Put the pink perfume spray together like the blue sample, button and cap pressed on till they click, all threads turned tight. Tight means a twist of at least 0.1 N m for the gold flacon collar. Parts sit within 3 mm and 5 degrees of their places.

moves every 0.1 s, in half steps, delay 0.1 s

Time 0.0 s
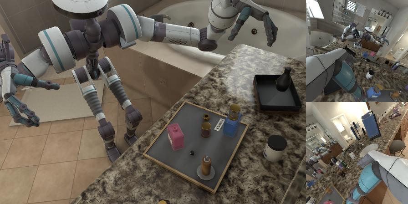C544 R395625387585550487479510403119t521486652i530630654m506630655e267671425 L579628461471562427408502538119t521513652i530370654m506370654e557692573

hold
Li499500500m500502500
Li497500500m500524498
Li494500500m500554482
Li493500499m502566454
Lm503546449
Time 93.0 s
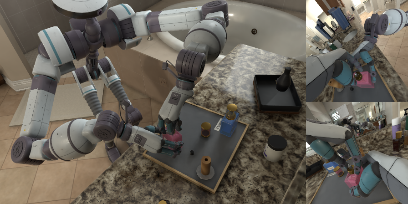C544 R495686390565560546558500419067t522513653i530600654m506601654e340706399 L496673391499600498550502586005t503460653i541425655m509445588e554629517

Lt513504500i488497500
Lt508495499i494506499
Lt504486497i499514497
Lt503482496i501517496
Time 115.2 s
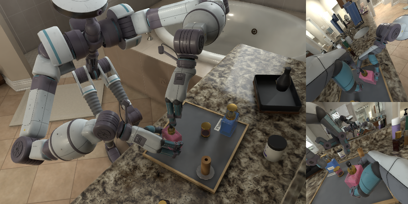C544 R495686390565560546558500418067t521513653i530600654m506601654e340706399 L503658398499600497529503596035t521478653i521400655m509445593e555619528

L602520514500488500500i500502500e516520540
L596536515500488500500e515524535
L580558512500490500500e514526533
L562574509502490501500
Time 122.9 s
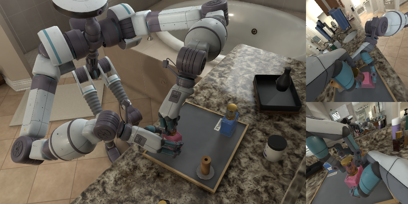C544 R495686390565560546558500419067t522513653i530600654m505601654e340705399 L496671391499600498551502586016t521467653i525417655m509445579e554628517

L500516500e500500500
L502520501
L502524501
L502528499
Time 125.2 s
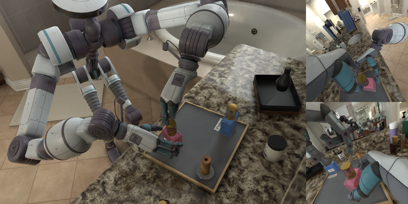C544 R491681388565560546558500418094t521500653i530615654m505615654e338703398 L498653393490599500541504591037t521482653i521403654m509446591e553621519

R467456476 L527474528506472523500
R462454473 L530484535506472523500
R461454470 L533488536506472523500
R458458472 L535496539506472523500
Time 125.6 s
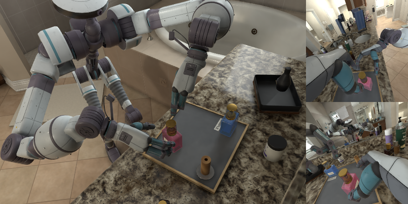C544 R484672382565560546558500418094t521500653i530615654m505615654e334698397 L503648399474597501521505598037t521481653i521403654m509446593e556620528

R458458472 L535498539506472523500e516508561
R457460469 L533500538506472523500e514508560
R459464470 L531498538506474523500e511508555
R467474476 L527496530506480516500
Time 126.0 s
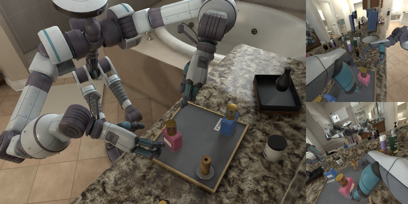C544 R475663377565560546558500418094t521500653i530615654m505615654e328693396 L509647407459591498500503600037t521481653i521403654m509446593e559623541

R482482484 L521492522504488509500
R492490492 L511494511
hold
R498500499
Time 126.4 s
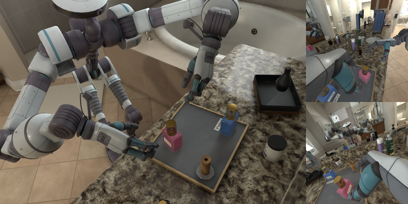C544 R471660374565560546558500419095t521500653i530615654m505615654e325690396 L512645411453588496492500600037t521481653i521403654m509446593e561624548

hold
hold
hold
hold
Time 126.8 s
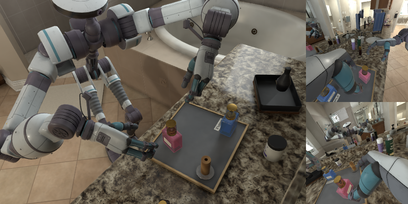C544 R471660374565560546558500419095t521500653i530615654m505615654e325690396 L512645411453588496493500600037t521481653i521403654m509446593e561624548

hold
hold
hold
hold
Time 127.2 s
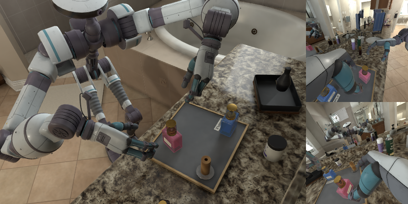C544 R471660374565560546558500419095t521500653i530615654m505615654e325690396 L512646411453588496493500600037t521481653i521403654m509446593e561624548

hold
hold
hold
hold
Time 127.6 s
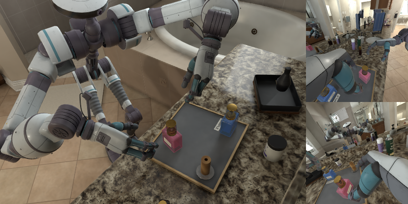C544 R471660374565560546558500419095t521500653i530615654m505615654e325690396 L512645411453588496493500600037t521481653i521403654m509446593e561624548

done
